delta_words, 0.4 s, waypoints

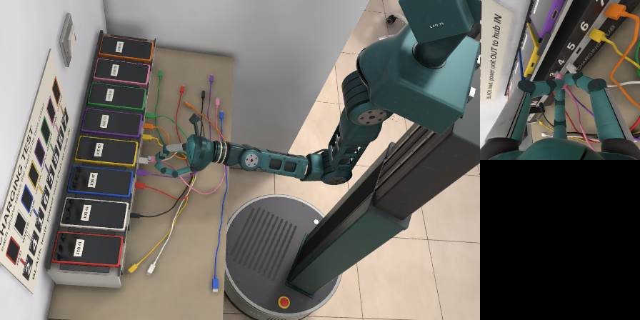R -34 1129 599, -90 44 -3, 44 90 1, 6, tips 0 -2 146, 13 8 152, -14 8 153. Base. Camera 1228, 15 87 47, 99 -17 0

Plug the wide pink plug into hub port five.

R right 3 down 17 away 45 tipaway 1 ccw 3 tipright 12 close 6t500502499i482490489m518490489 B500500500
